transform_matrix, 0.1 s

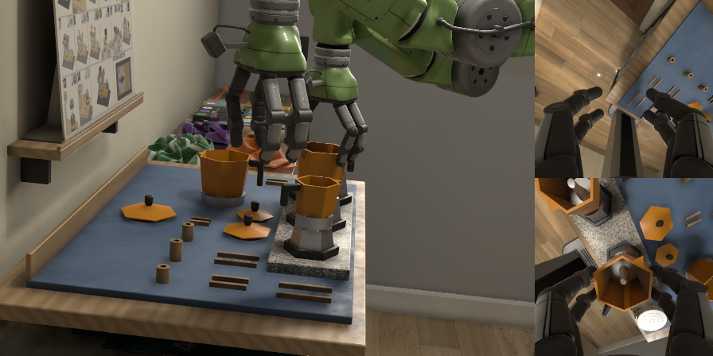R 373 7 989, 0 0 -100, 90 -43 0, 71, tips 19 -44 146, 18 43 146, -18 43 146, -18 -44 147. L 438 400 1085, 0 0 -100, 57 -82 0, 61, tips 18 38 146, 18 -38 147, -18 -38 147, -18 38 147. Base. Camera 343 1446 1329, 8 -96 -26, -99 -10 8
right matrix: 0.435 0.901 0.004 0.373 0.901 -0.435 -0.001 0.007 0.001 0.004 -1.000 0.989; gripper: 0.071; thumb: 0.019 -0.044 0.146; index: 0.018 0.043 0.146; middle: -0.018 0.043 0.146; ring: -0.018 -0.044 0.147
left matrix: 0.825 0.565 -0.001 0.438 0.565 -0.825 -0.001 0.400 -0.001 0.001 -1.000 1.085; gripper: 0.061; thumb: 0.018 0.038 0.146; index: 0.018 -0.038 0.147; middle: -0.018 -0.038 0.147; ring: -0.018 0.038 0.147
base: 0.000 0.000 0.000

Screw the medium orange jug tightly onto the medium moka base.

right matrix: 0.434 0.901 0.004 0.373 0.901 -0.434 0.000 0.007 0.002 0.004 -1.000 0.999; gripper: 0.079; thumb: 0.019 -0.049 0.146; index: 0.018 0.049 0.146; middle: -0.018 0.049 0.146; ring: -0.018 -0.049 0.147
left matrix: 0.825 0.565 -0.001 0.438 0.565 -0.825 -0.001 0.401 -0.001 0.000 -1.000 1.085; index: 0.018 -0.039 0.147; middle: -0.018 -0.039 0.146
